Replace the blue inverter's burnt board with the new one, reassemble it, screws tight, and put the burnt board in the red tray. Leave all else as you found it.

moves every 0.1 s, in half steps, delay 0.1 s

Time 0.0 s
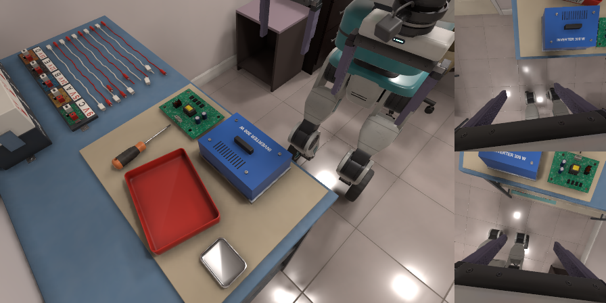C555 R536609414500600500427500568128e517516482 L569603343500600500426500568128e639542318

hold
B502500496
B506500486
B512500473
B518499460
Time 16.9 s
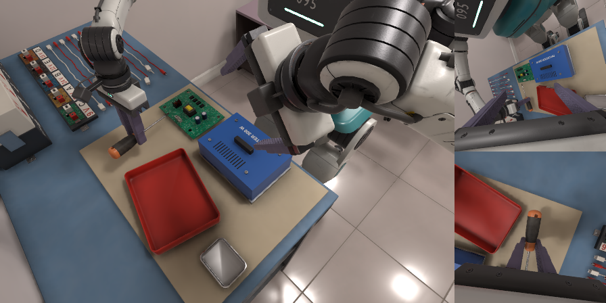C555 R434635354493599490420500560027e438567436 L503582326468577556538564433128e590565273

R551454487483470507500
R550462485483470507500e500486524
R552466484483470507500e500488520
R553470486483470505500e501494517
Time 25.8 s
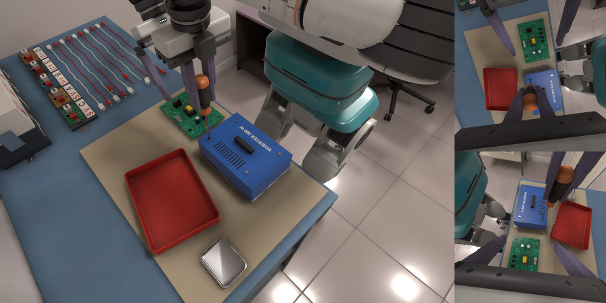C555 R472613377533587463425500434128e446568475 L483600349498600500572501569029e543535303

L501506502501390497500
L501506502501390497500e506474515
L503506501502390499500
L503506501502388499500
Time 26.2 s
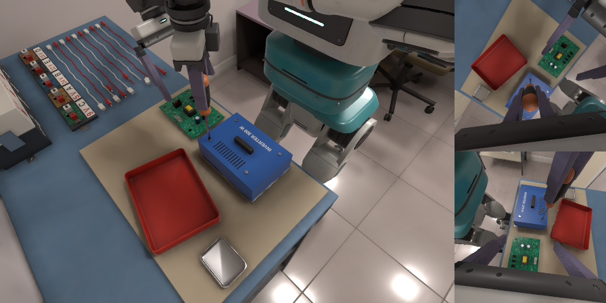C555 R472613377533587463425500434128e446568475 L483600349499600499508501600029e545529306

L501506502502388499500e505474517
L501506502502390499500
L502506504502390499500e506472524
L501506502502390499500
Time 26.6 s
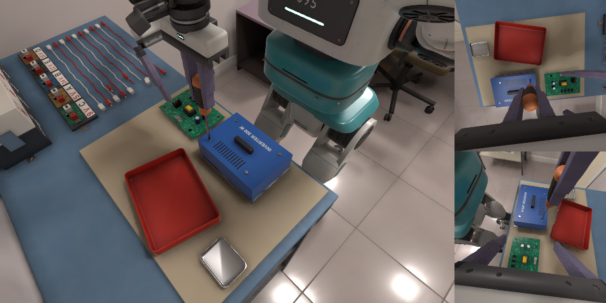C555 R472613377533587463425500434128e446568475 L483600349499600499431500572029e546524309

L501506502502390499500e507474525
L501506502502388499500
L501502502502396499500e507474527
L501480502502442499500
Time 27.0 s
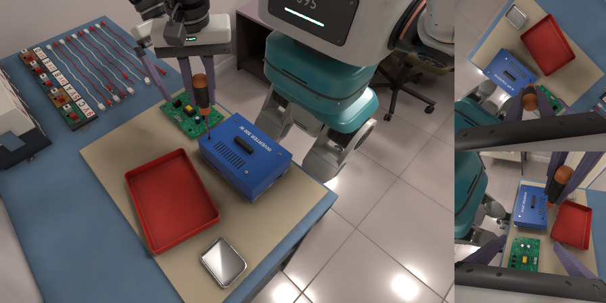C555 R472613377533587463425500434128e446568475 L483600349500600499401500488029e548517315

L501460502502496499500
L500466500500550500500
L500488500500590500500e494518481
L498500501500604500500e492522477
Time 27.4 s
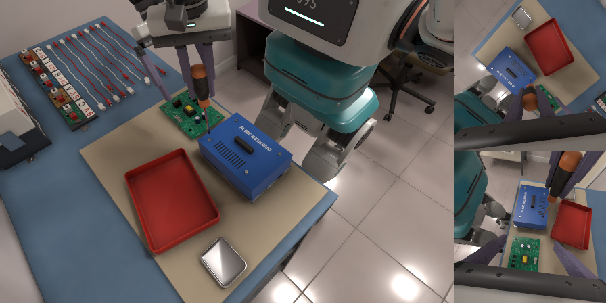C555 R472613377533587463425500434128e446568475 L483594349500600500400500499029e549516316

L500500500500608500500
L500500500500608500500
L500500500500600500500e493524483
L500500500500562500500
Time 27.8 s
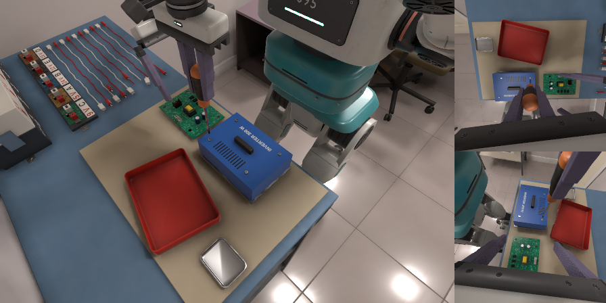C555 R472613377533587463425501434128e446568475 L483594349500600500431500573029e547522310

R500500500
hold
L500500500500500500500
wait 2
L500500500500542500500
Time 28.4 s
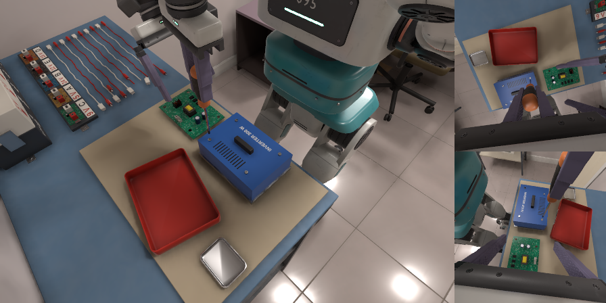C555 R472613377533587463425500434128e446568475 L483594349500600500446500584029e547523309

L498502501500582500500
L498504501500594500500e491522489
L500504500498596501500
L500504500498596501500
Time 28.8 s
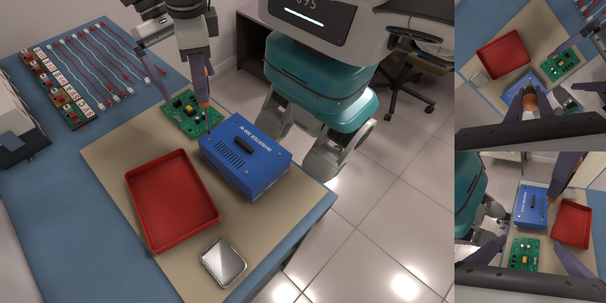C555 R472613376533587463425501434128e446568475 L483595349500600500492500600029e545527307

L500504500500596500500e492522491
L499504503500596500500
L501504502500596500500
L501504502500598500500e492520492
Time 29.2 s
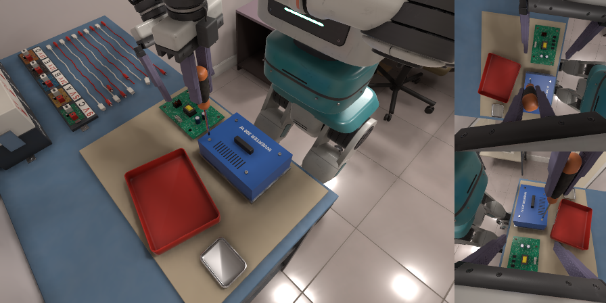C555 R472613376533587463425501434128e446568475 L483595349500600500561500579029e543533305

L500504500500598500500
L501504502498596501500
L501504502498596501500e494518496
L501502502500596500500
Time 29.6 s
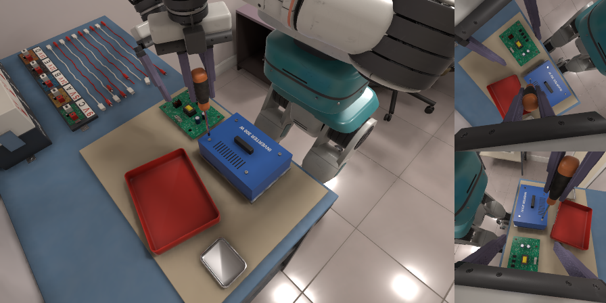C555 R472613377533587463425501434128e446568475 L483596349500600500599500516029e541538303

L500502500500596500500
L500504500500596500500e495516498
L501504502500596500500
L503502501500596500500
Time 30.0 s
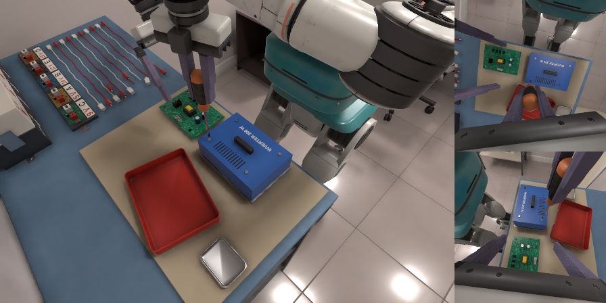C555 R472613376533587463425501434128e446568475 L483597349500600500584500445029e540542302

L502504499500590500500e495514498
L500502500500556500500
hold
L500500500500502500500
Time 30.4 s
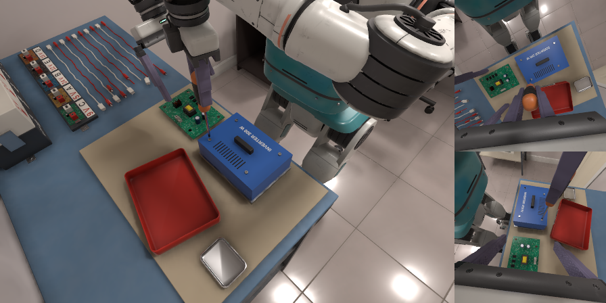C555 R472613376533587463425500434128e446568475 L483598350500600500539500408029e539545302

hold
hold
L498502496
L499506494500502500500
L499512494500510500500
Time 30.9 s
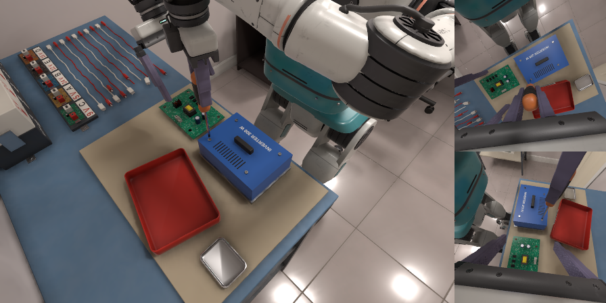C555 R472613377533587463425501434128e446568475 L483598349500600500536500407029e539545302

L499514498
L498508501500466500500
L498506501500418500500e504490500
L500506500500394500500
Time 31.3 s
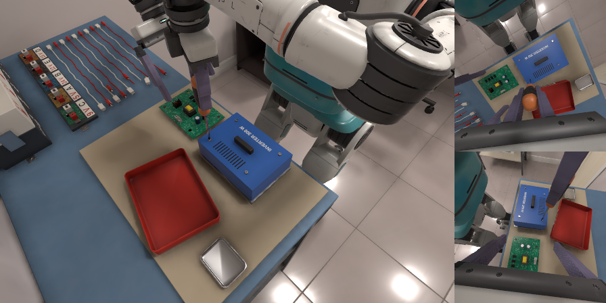C555 R472613377533587463425500434128e446568475 L483600349500600500542500409029e539546301

L500506500500390500500e506486499
L500506500500390500500
L498506501500390500500e508480503
L497506499500390500500
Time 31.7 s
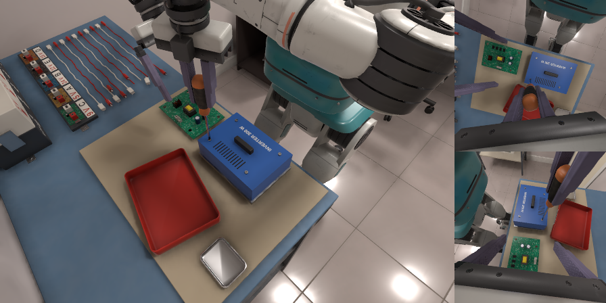C555 R472613377533587463425500434128e446568475 L483600349500600501591501459029e541543301

L499506498500390500500e508478503
L500506500500388500500
L500506500498388501500
L500506500498390501500e505476511
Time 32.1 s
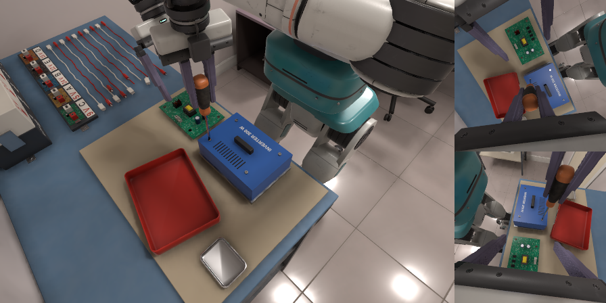C555 R472613377533587463425500434128e446568475 L483600349499600500587500550029e542538302

L499506498500390500500
L499506498500390500500e507476510
L499506498500390500500
L500506500498390501500e506472515
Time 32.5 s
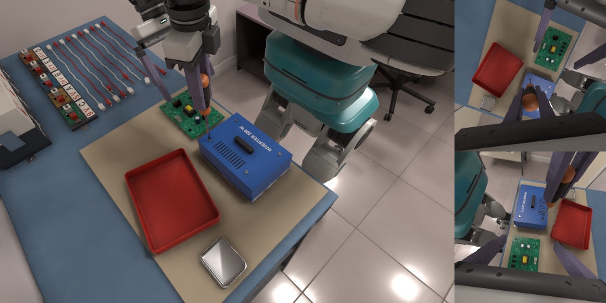C555 R472613377533587463425500434128e446568475 L483600349499600500532500595029e544533304

L500506500498390501500
L500506500500388500500e508472518
L499506498500388500500
L500506500500390500500
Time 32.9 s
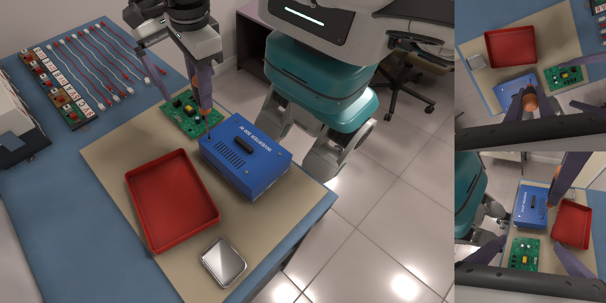C555 R472613377533587463425500434128e446568475 L483600349500600499442500581029e545527308

L502506499500390500500e507470521
L502506499500390500500
L500504500499398498500
L500492500499442498500
